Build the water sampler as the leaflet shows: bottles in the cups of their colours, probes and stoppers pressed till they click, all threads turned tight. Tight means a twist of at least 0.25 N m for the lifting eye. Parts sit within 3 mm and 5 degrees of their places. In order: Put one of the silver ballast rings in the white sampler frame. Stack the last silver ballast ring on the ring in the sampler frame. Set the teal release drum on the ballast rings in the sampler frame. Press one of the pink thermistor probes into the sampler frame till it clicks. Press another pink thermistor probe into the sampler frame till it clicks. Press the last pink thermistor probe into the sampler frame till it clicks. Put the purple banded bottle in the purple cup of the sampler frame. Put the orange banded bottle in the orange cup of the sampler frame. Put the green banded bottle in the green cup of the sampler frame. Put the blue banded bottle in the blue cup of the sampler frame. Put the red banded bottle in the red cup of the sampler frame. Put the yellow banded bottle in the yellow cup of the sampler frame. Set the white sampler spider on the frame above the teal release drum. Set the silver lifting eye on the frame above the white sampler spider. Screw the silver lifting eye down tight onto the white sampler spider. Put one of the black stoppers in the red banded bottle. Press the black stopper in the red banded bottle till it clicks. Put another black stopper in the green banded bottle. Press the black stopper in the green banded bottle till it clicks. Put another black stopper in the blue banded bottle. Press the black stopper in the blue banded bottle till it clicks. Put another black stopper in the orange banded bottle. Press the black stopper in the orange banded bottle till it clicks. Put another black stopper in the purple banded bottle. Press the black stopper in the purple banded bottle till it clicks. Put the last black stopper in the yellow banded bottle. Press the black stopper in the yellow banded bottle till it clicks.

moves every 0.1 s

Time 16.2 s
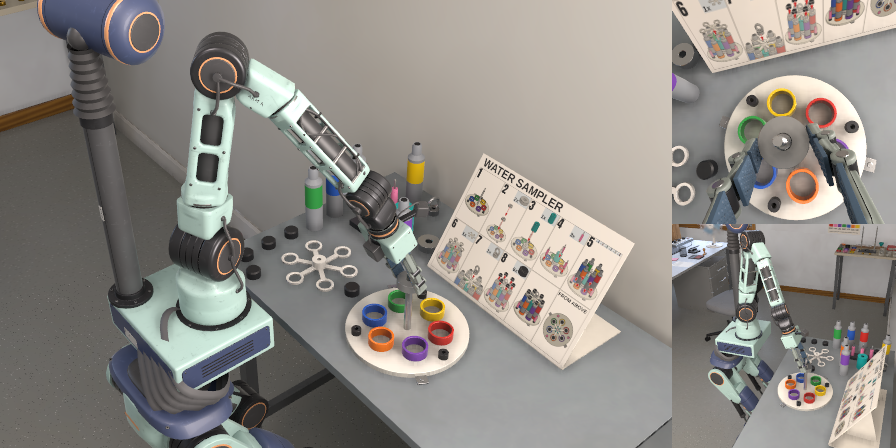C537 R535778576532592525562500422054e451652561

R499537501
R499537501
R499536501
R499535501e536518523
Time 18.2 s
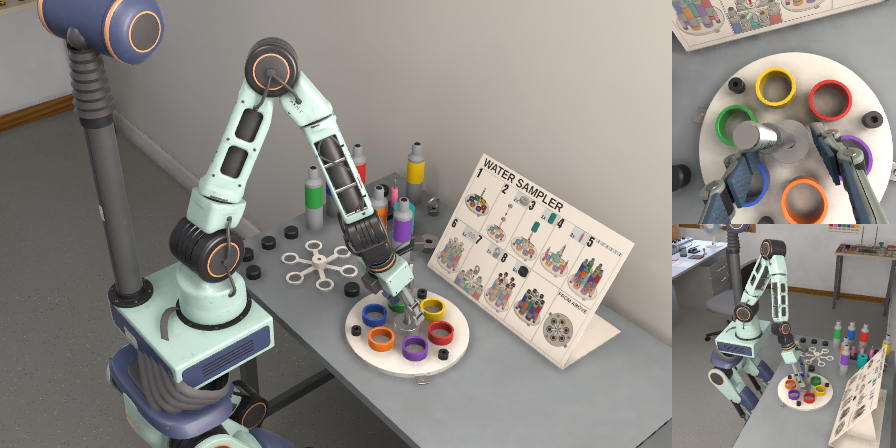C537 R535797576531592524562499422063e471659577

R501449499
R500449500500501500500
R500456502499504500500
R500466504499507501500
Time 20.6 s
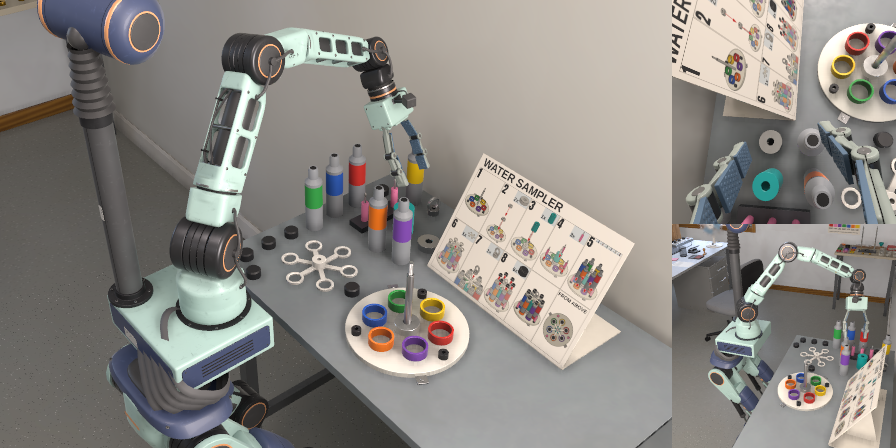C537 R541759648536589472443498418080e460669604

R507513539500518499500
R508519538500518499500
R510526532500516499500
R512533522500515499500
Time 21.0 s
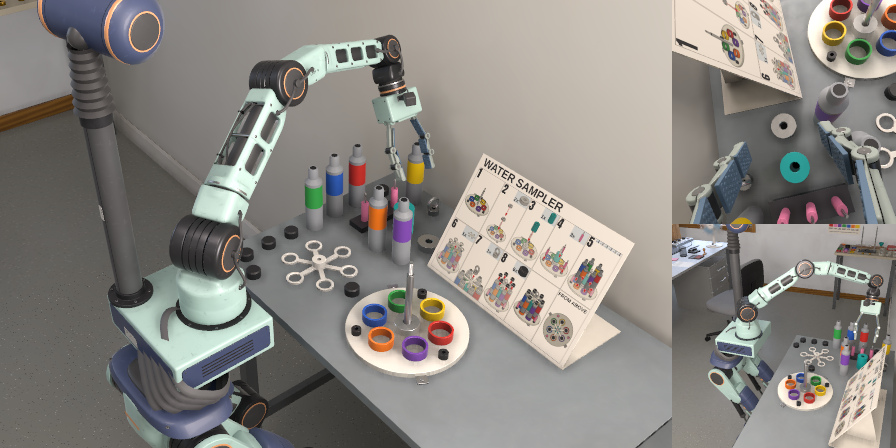C537 R545769665527588462421497438080e470690622

R512538508500514499500
R512543496500512499500
R513545486501507499500
R512545481501503499500
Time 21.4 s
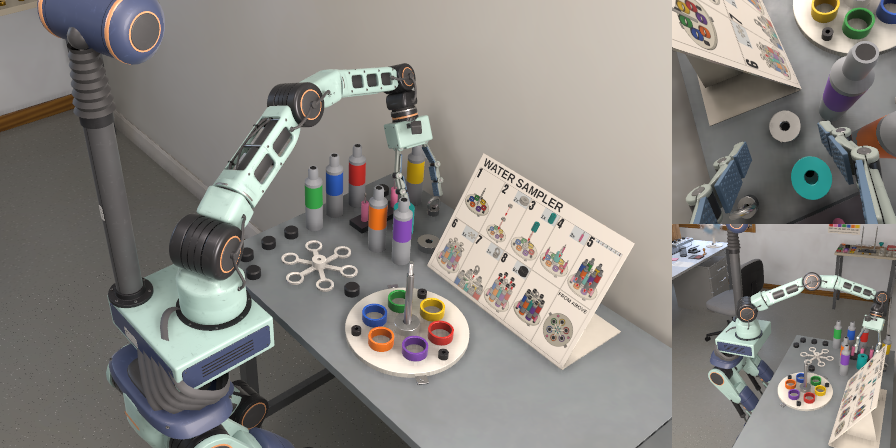C537 R550788662522588457413498451080e477705627

R511541480
R509537482
R507528487
R504518492
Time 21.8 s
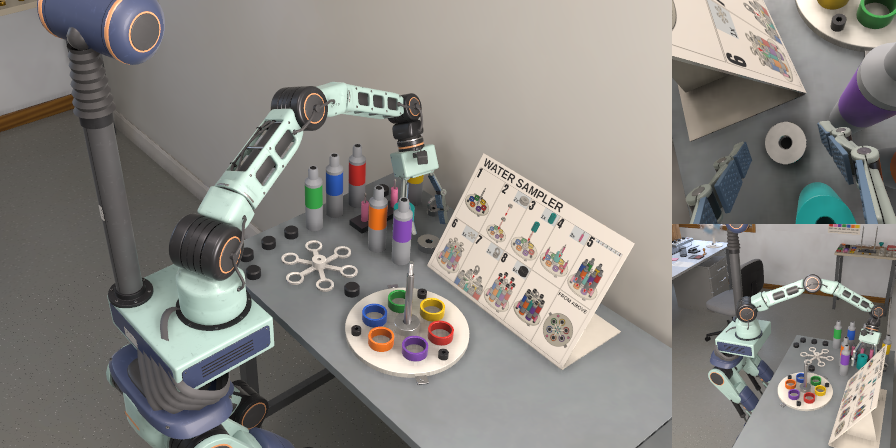C537 R553803655522588458413498452080e479707627

R502509496
hold
hold
hold
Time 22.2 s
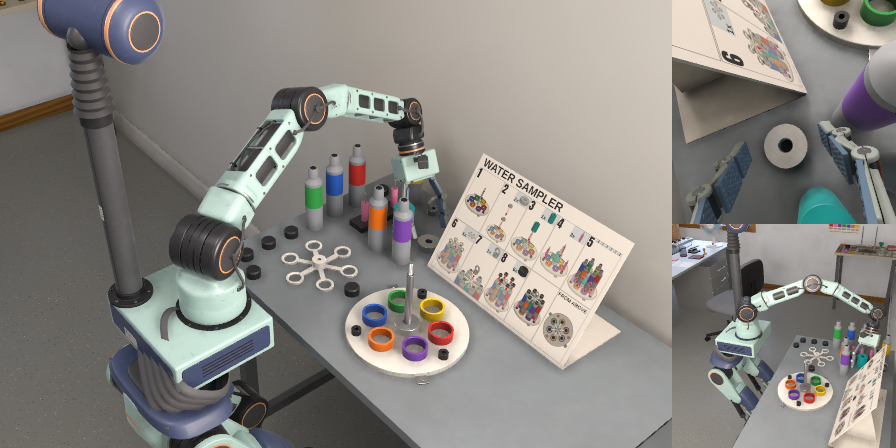C537 R554804654522588458413499451080e479707627

R500509502
R501517502501499500500
R501520502
R500516501
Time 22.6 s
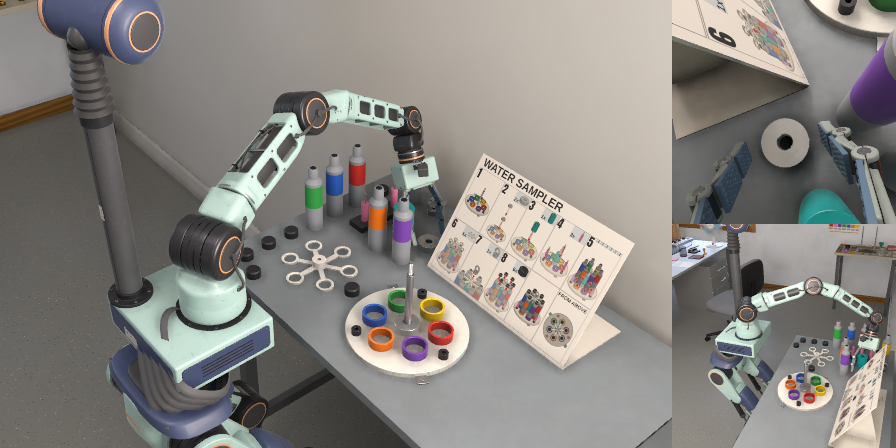C537 R554810655522588459413499451080e480710628

R500510500
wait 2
R500500500500500500460
R500500500500500500460
R500500500500500500460
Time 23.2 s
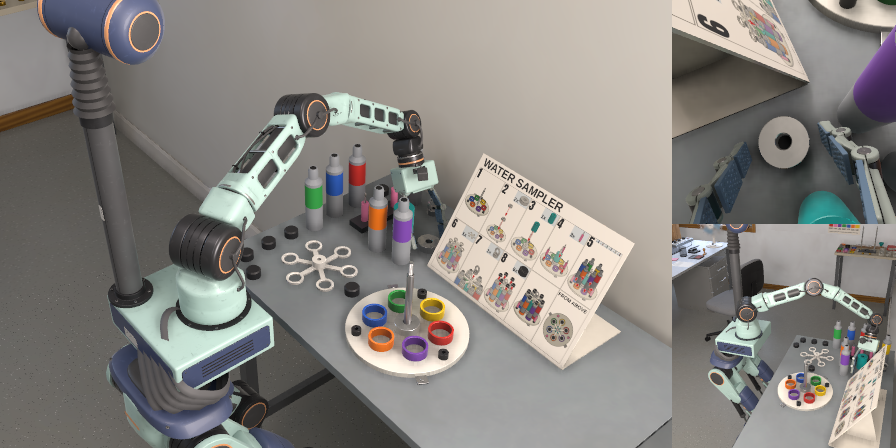C537 R554812654522588459413499451080e480712628

hold
hold
R500500500500500500460
R500500500500500500460
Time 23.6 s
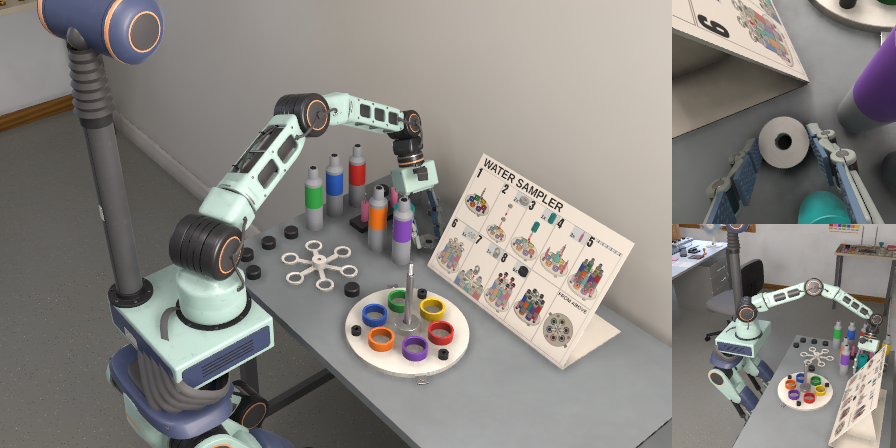C537 R554812654522588459413499451054e480712628

R500500500500500500460
R500500500500500500490
R500500500500500500490
R500500500500500500490
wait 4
R500489500
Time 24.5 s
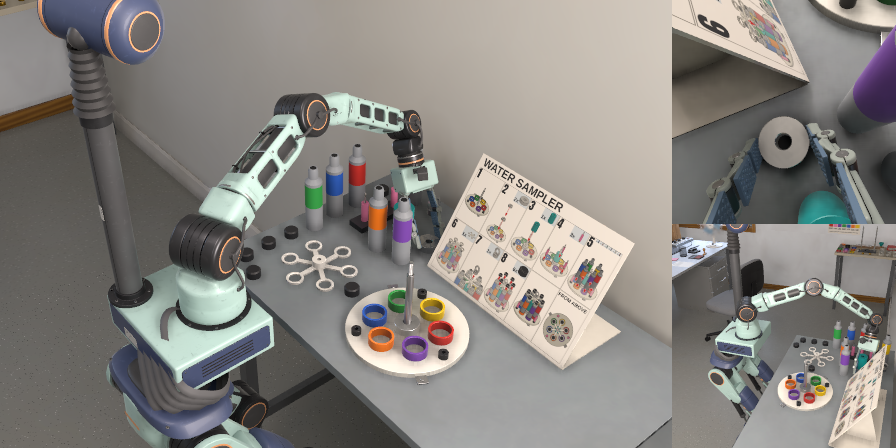C537 R554812654522588459413499451054e480712628

R500476500
R500461500
R500452500
R499447500
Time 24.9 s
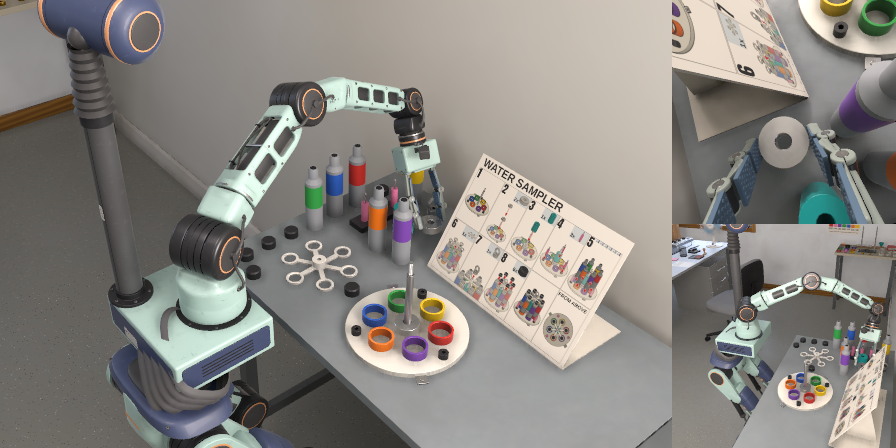C537 R554795655522588459413499451054e479704626

R499447499
R499447496
R497447490
R494453480
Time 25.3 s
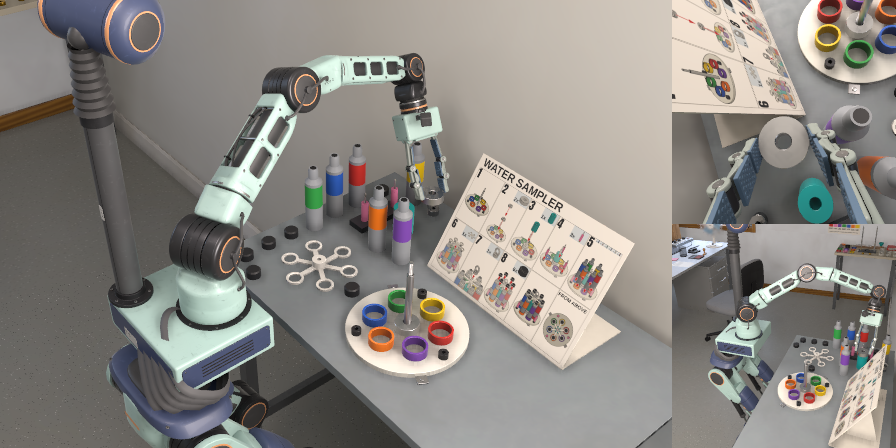C537 R553772652522588459413499450054e476693621

R492459470
R491467461499499500500
R489475455
R488482452
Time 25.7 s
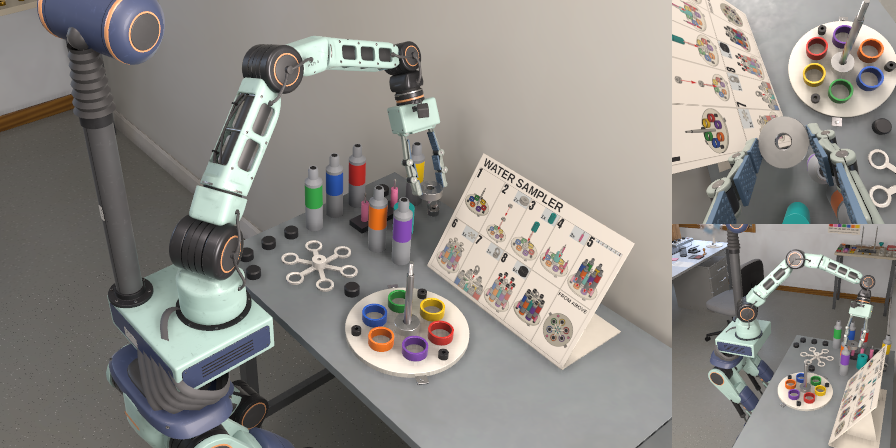C537 R549759634523588459414499450054e468676610

R487487450
R487491449
R486494449500499500500
R486497449
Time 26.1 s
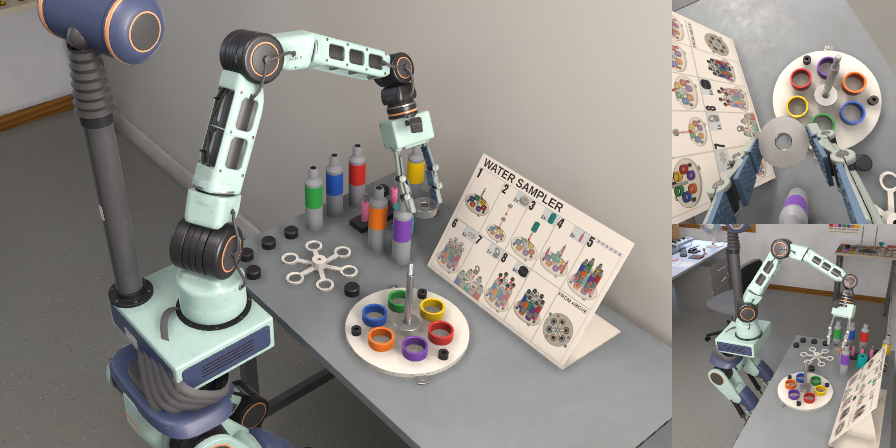C537 R545756615524588460414500449054e460663595

R486498448
R487499448499500501500
R488499450
R488500454
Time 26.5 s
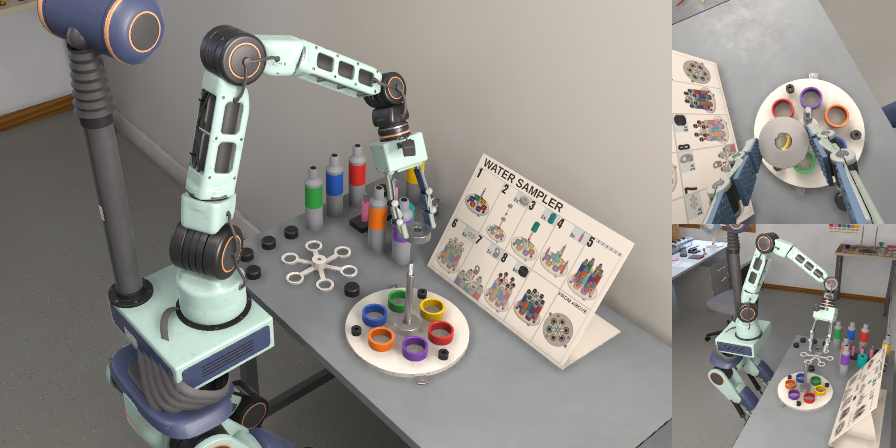C537 R539756592524589460414499448054e454655580

R490502460
R493507473
R496510485
R498507494
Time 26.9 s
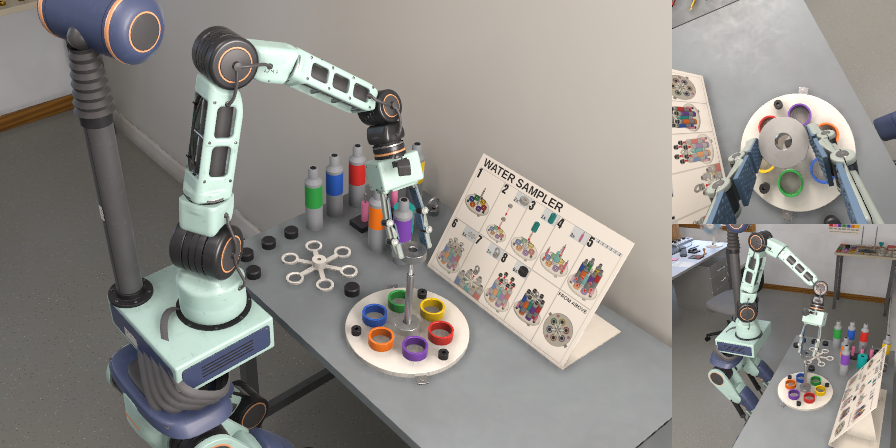C537 R536759579523588460414499449054e452653572

hold
hold
R500499501500499500500
hold
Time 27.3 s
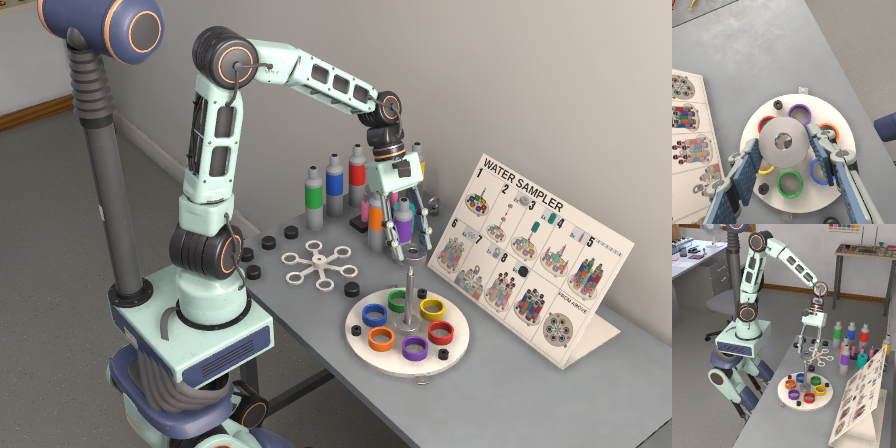C537 R536760579523588460415499448054e452653572

R499499500
R499500500
R499506500
R499513501
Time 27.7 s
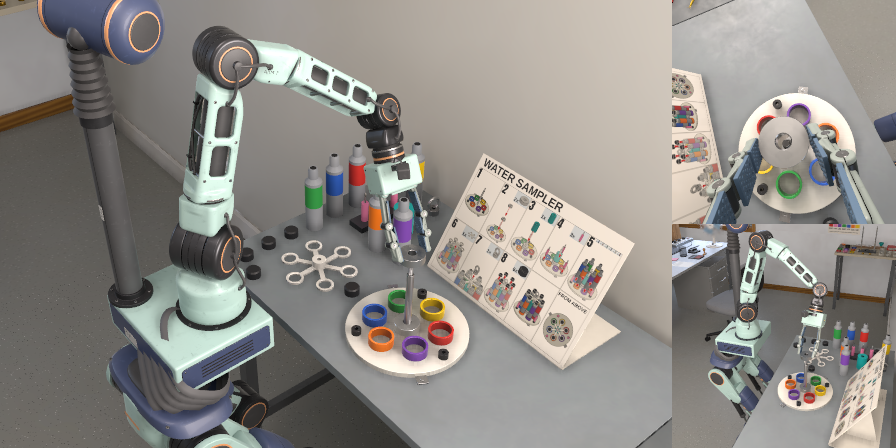C537 R536762579523588460415499448054e452653572

R500518501
R500522501
R499524500
R500525500
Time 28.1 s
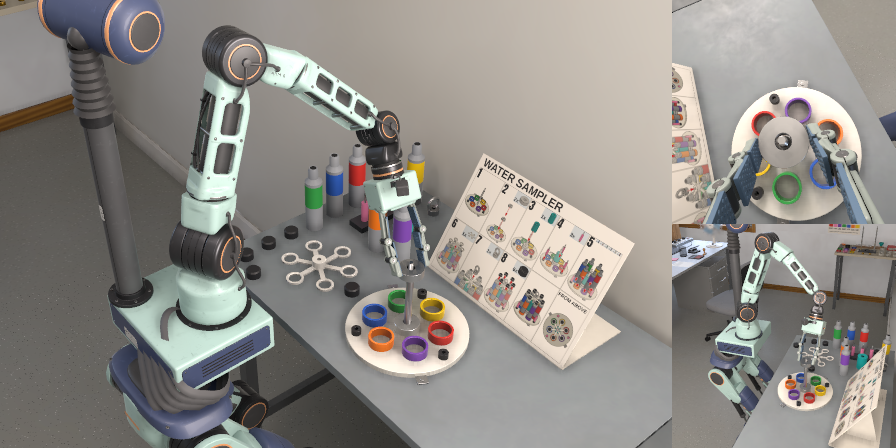C537 R536772579523588459415499448054e455655578

R500528500
R500532500
R499533501
R499532500
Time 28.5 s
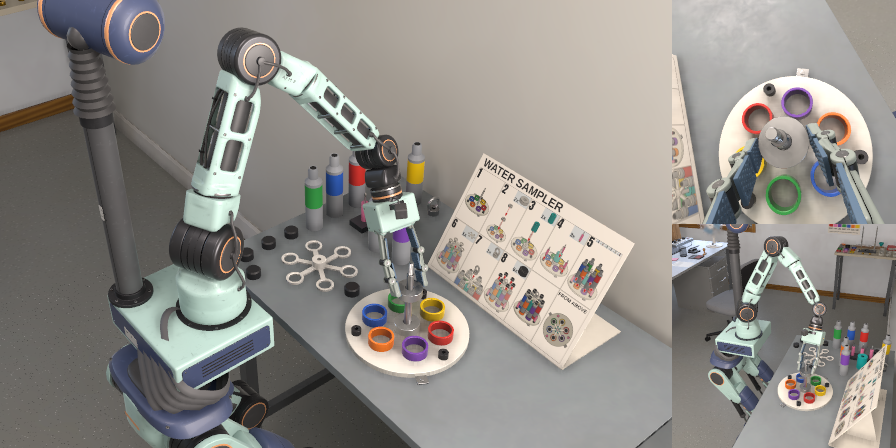C537 R535786579523588459415499448054e460659587

R499533500
R499531501
R499527501
R500521500
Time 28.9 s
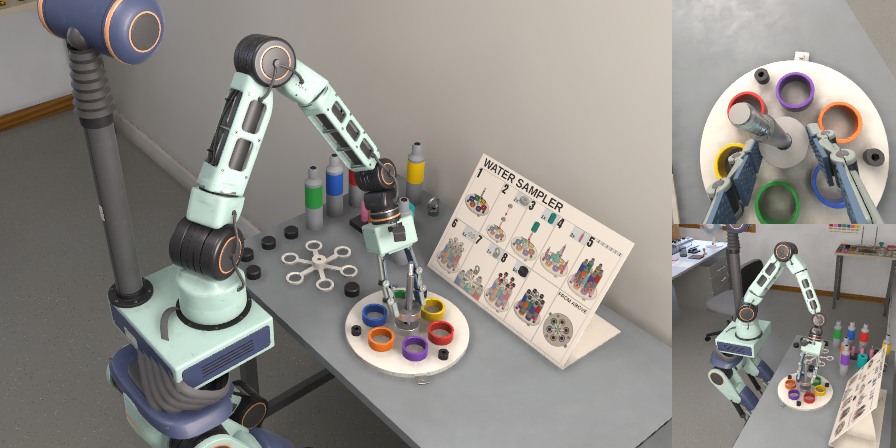C537 R535798579524588459415499448054e466666597

R500516500
R500512500
R499507500
hold
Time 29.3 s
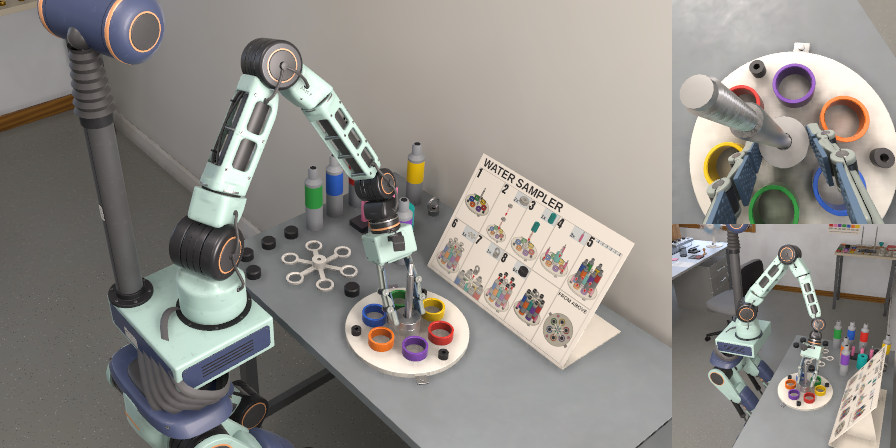C537 R535804579524588459415499448054e468669600

hold
R500499500
R500500500500500501510
R500500500500500500508
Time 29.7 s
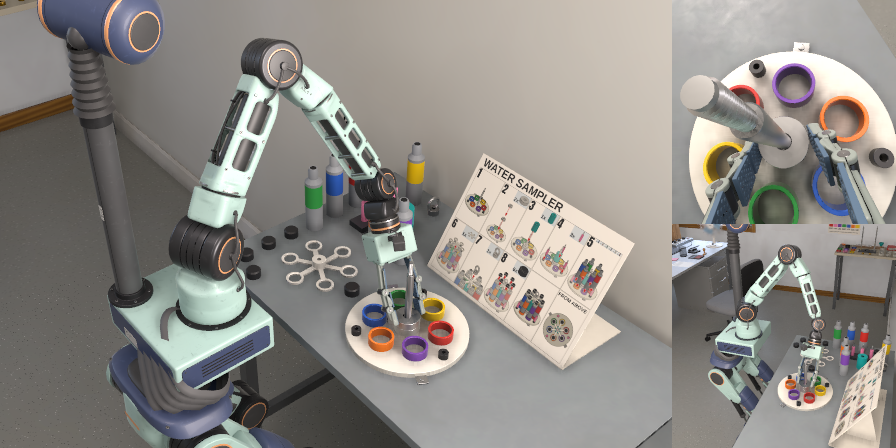C537 R535804579523588460415499448060e469669600

R500500500500500500500
hold
R500498500
R499489503
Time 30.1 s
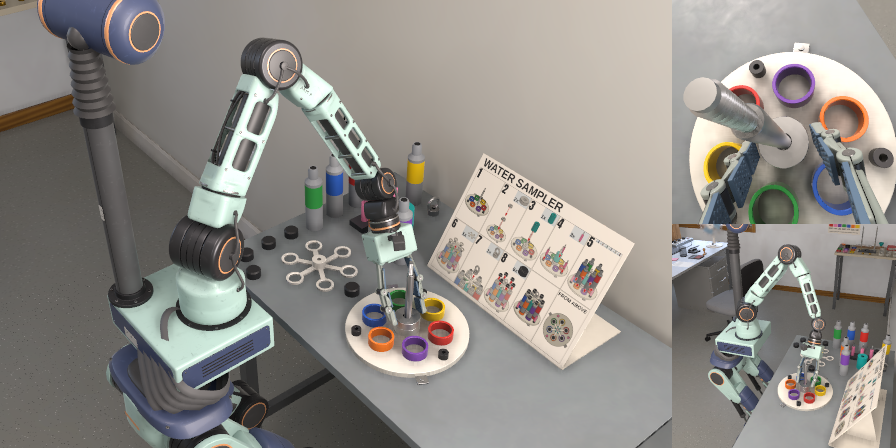C537 R535803579523588459415499448062e468669600

R497477508501500500500
R494466515502500501500
R491460522503501502513
R491458528504501503500
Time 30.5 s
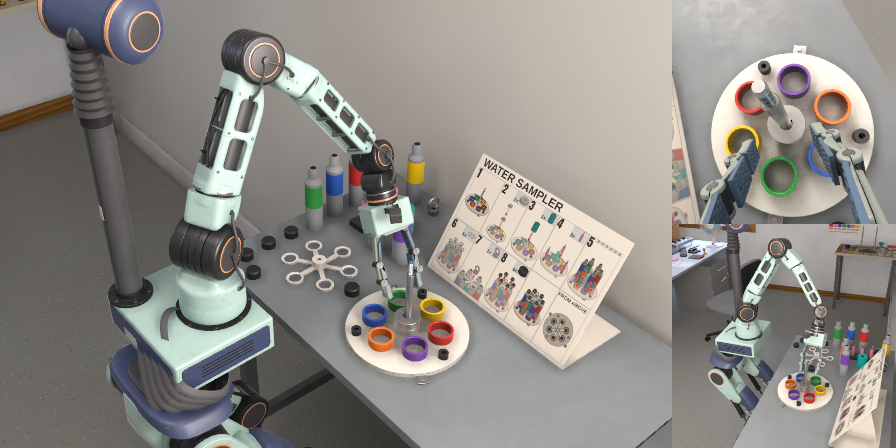C537 R532788587522590463414499448065e461662591

R492458533505500503500
R494460537505500503500
R496463541505501504500
R499468545505501504500
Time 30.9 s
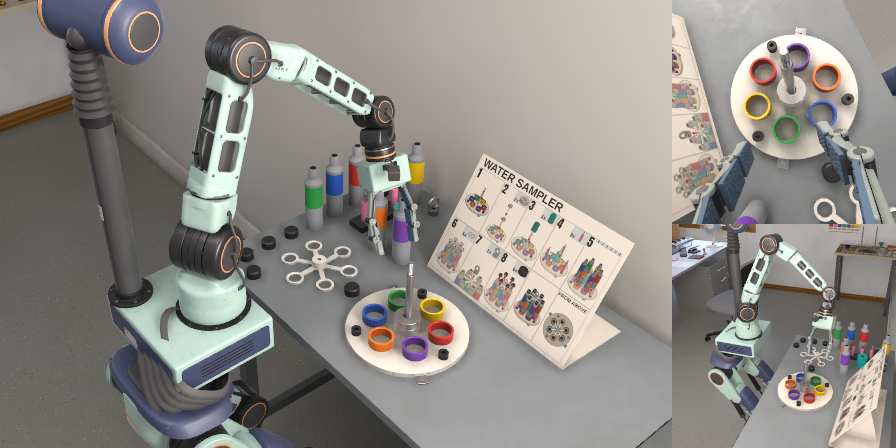C537 R530771603517594470414499449075e456657584

R501472549506501504500
R503477551506501504500
R506482552506501504500
R509487554507500504500
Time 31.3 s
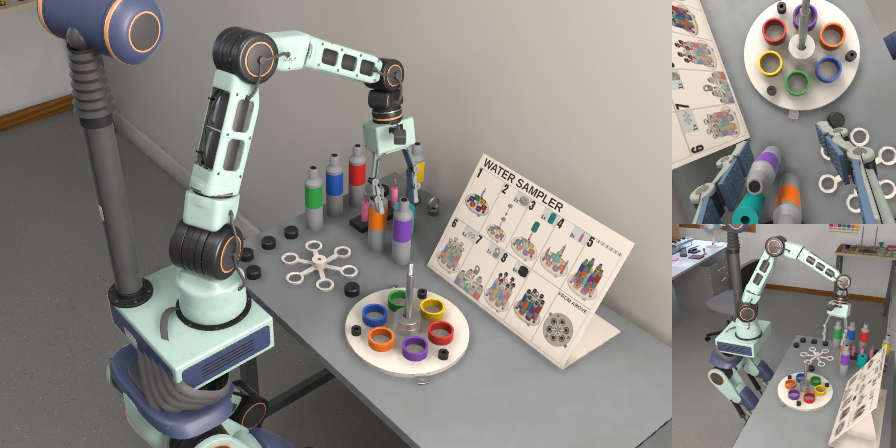C537 R531762626511597478414498450075e458660589

R510491553507500503500
R511496555507500503500
R512502554506501503500
R513511552506501503500
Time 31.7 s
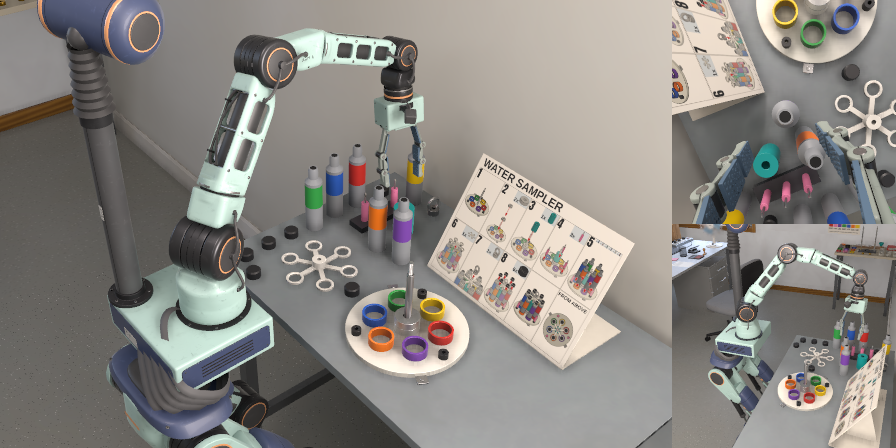C537 R535760646506599486413498450075e466668600

R512520549507500503500
R510532542507500503500
R508542534506500502500
R506547523505500502500
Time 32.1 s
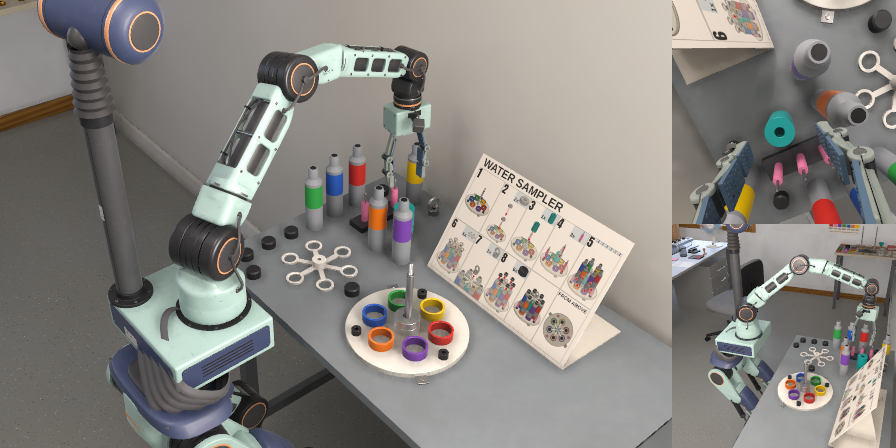C537 R539776666501600495413498450075e475681611

R503546514505501501500
R502538506504501501500
R501527502503500500500
R500514500
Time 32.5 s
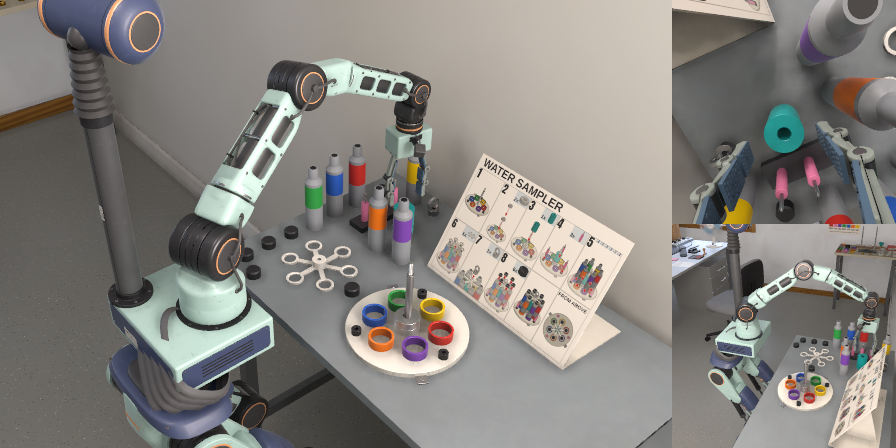C537 R540790669499600499413499451075e479687614

R499504500501500500500
hold
R501500500
R501502500
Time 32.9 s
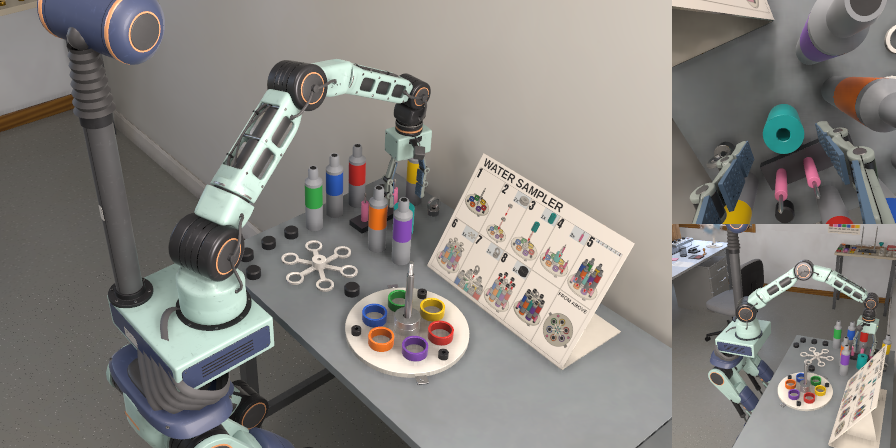C537 R540791669499600500413499451075e479687614

R500511500
R500522501
R500526501
R500522500
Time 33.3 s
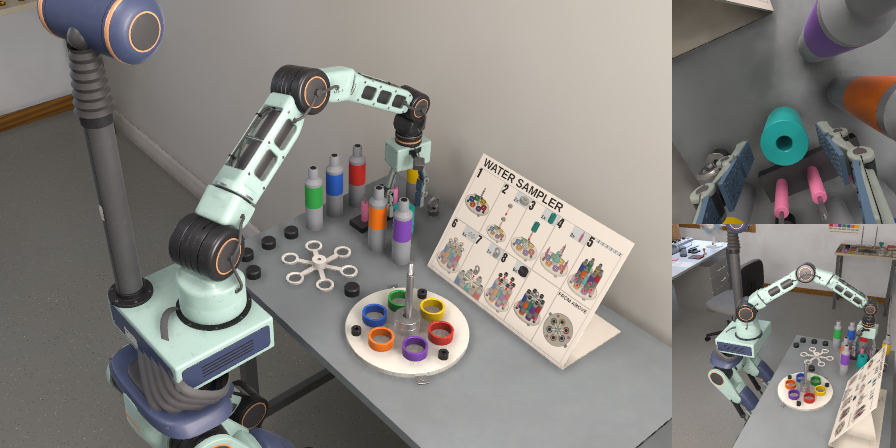C537 R540799669499600499413499451075e481690616

R500513499
hold
hold
R500499500500500500460
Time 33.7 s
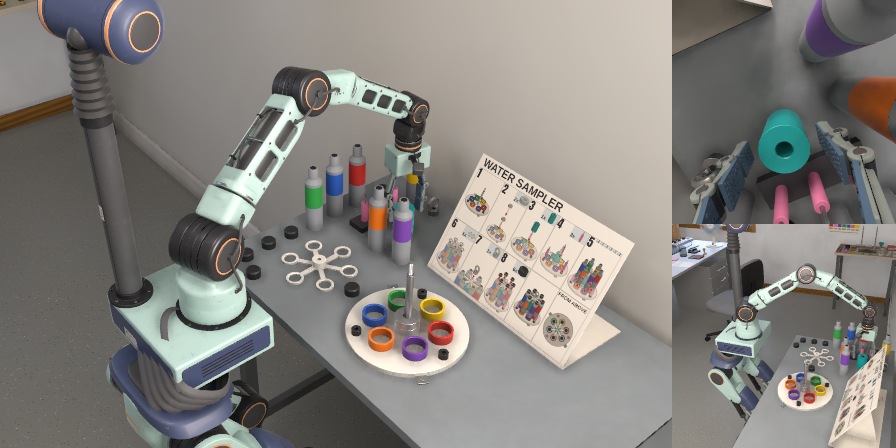C537 R540801669499600500413499451075e481692616

R500500500500500500460
R500500500500500500460
R500500500500500500460
R500500500500500500460
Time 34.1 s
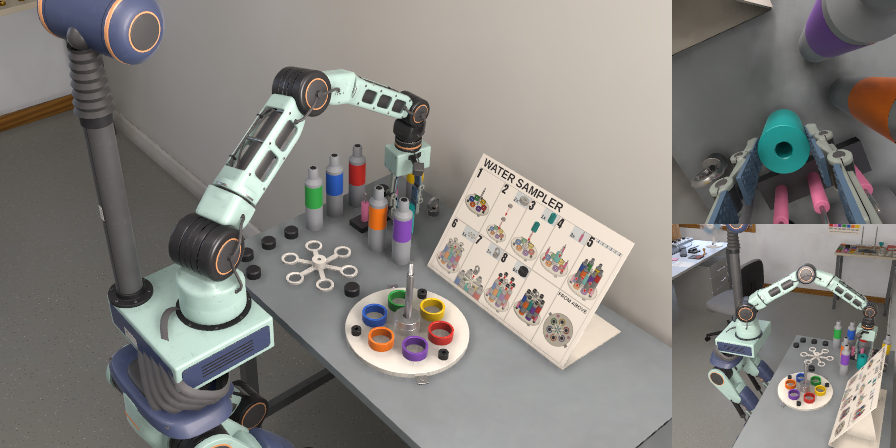C537 R540801669499600499413499451050e481692616

R500500500500500500490
R500500500500500500490
R500500500500500500490
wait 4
R500488500
R500474499
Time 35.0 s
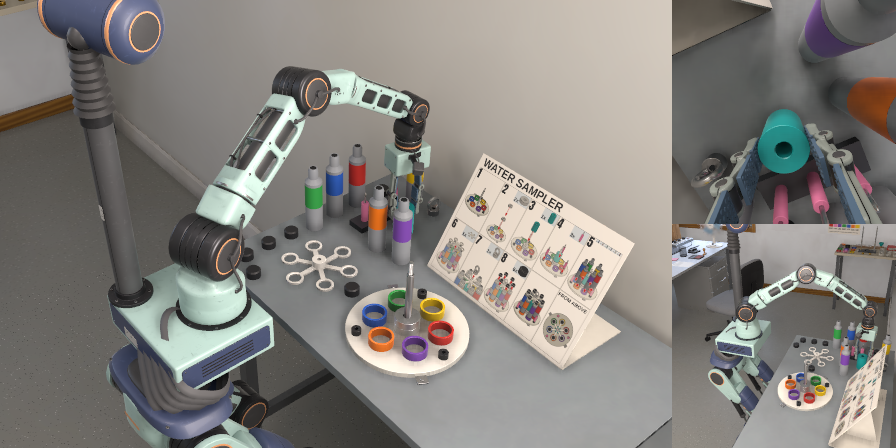C537 R540800669499600499413499451050e481691616

R500460497
R499453495
R499447491
R499446487
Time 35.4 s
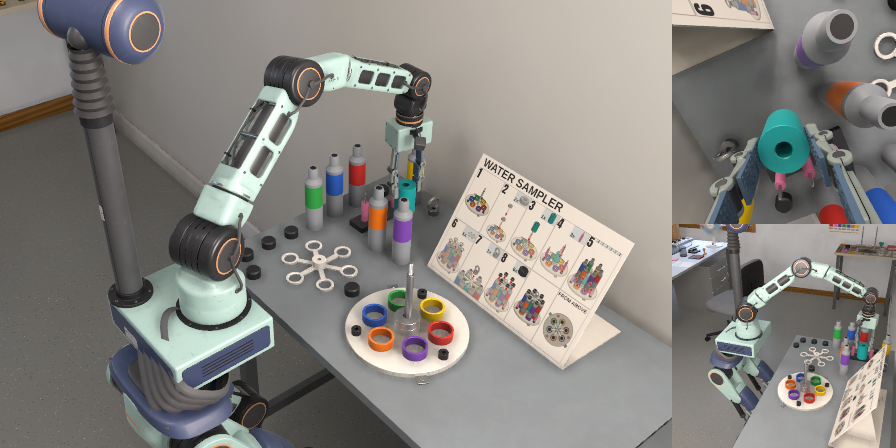C537 R540780667499600500413499451050e477682611

R500448481
R500451476500499500500
R499454470
R498458465
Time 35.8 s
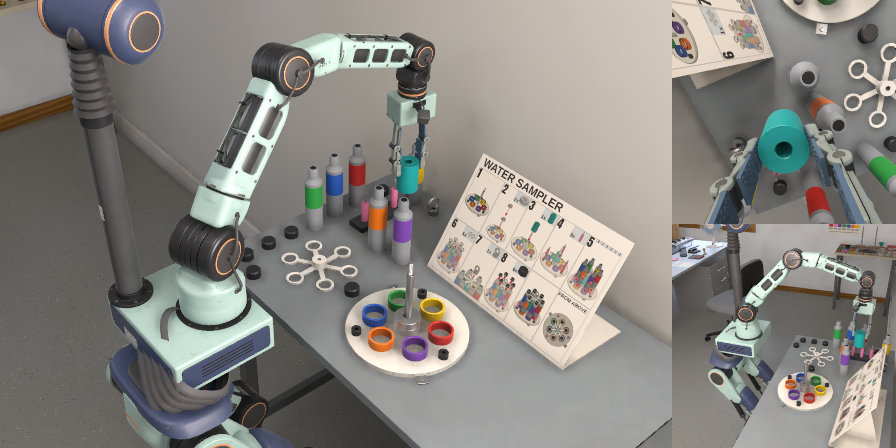C537 R540759657500600500413500450050e473672601

R498462461
R498466456
R498473453499499500500
R497477450
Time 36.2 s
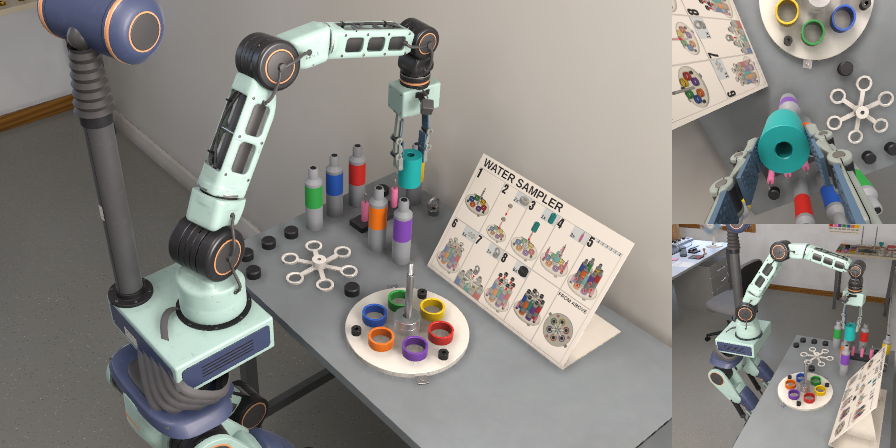C537 R540746641500600500414500450050e467662588

R497481449
R498484447
R498489447
R498492446
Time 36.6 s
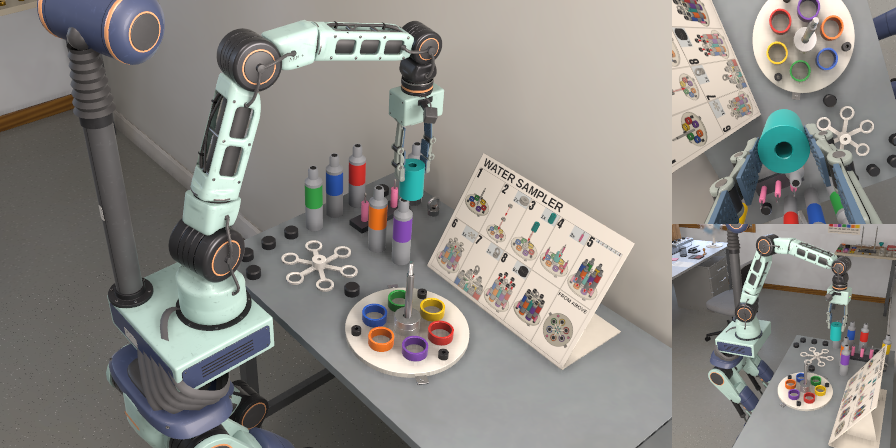C537 R539738618500600501414500449050e460656575

R497494445499499501500
R497496445
R498502446
R498507449
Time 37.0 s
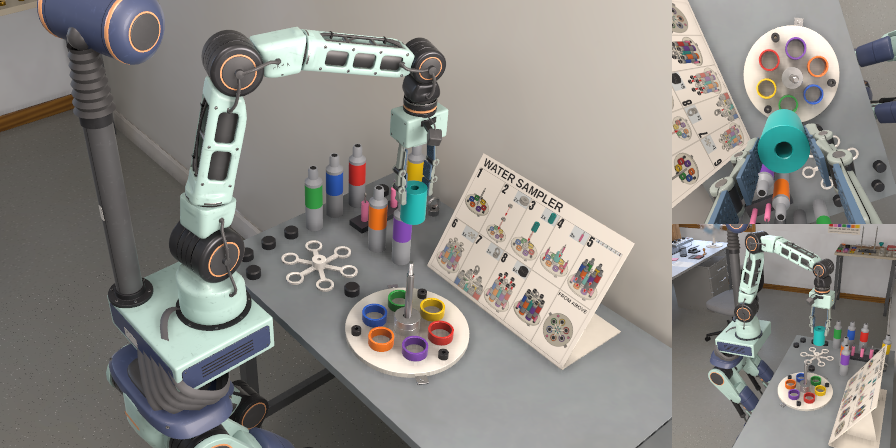C537 R538736595499600500414499448050e455652565

R498516459
R498524471
R499527484
R500522493
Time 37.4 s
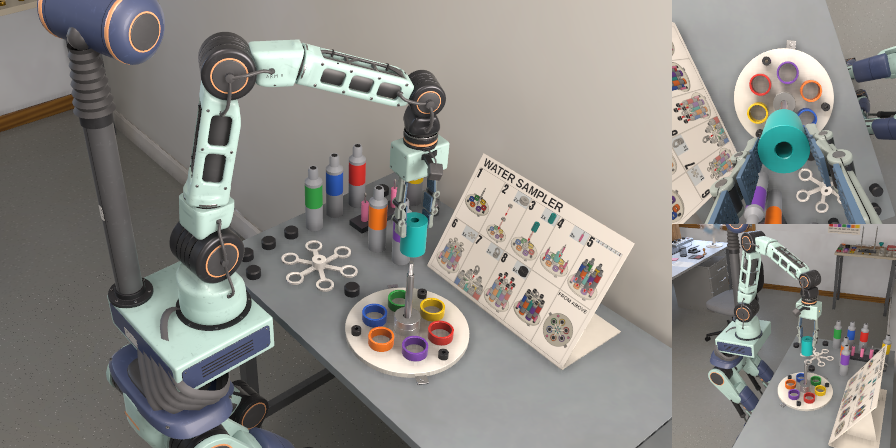C537 R537744578499600500414499448050e454652562

R500513498
hold
hold
hold
hold
